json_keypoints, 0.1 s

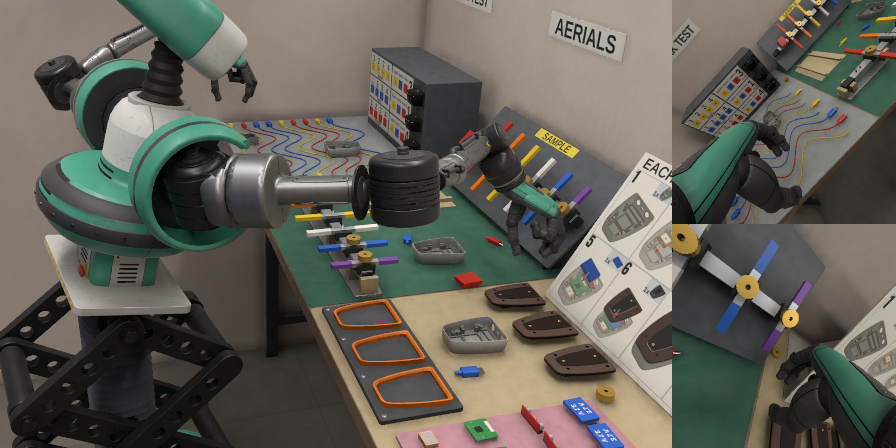R 662 -300 69, -6 -11 -99, 89 -46 0, 34, tips 15 22 124, 24 71 126, 6 71 125, -10 40 66, -21 39 60. L 398 500 173, 0 1 -100, -90 43 0, 50, tips 15 -14 125, 24 -79 125, 7 -80 125, -10 -40 66, -21 -39 59. Base. Camera -245 -1181 670, 45 79 -42, 88 -48 4
{"right": {"points": [669.1, -286.6, 188.2, 638.0, -287.4, 69.2, 685.9, -312.4, 69.1], "thumb": [15.0, 22.2, 124.3], "index": [23.8, 71.2, 125.6], "middle": [6.4, 71.2, 125.0], "ring": [-9.8, 40.5, 66.1], "little": [-20.9, 39.2, 59.7]}, "left": {"points": [398.4, 498.7, 293.1, 366.6, 514.6, 173.2, 430.0, 484.4, 173.0], "thumb": [15.1, -14.3, 124.6], "index": [23.6, -79.3, 125.2], "middle": [6.5, -79.7, 125.4], "ring": [-9.6, -40.2, 65.8], "little": [-21.5, -38.9, 59.5]}, "base": [0.0, 0.0, 0.000]}

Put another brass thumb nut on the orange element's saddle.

{"right": {"points": [684.1, -288.6, 182.8, 653.3, -289.6, 63.8, 700.8, -314.3, 63.7], "thumb": [15.2, 22.1, 124.3], "index": [23.8, 71.1, 125.7], "middle": [6.4, 71.1, 125.0], "ring": [-10.7, 40.5, 66.1], "little": [-20.5, 39.3, 59.7]}, "left": {"points": [398.7, 498.9, 292.8, 367.1, 514.6, 173.0, 430.2, 484.6, 172.7], "thumb": [15.1, -13.8, 124.6], "middle": [6.6, -79.7, 125.4], "ring": [-9.7, -40.2, 65.7], "little": [-21.3, -38.9, 59.5]}, "base": [0.0, 0.2, 0.000]}
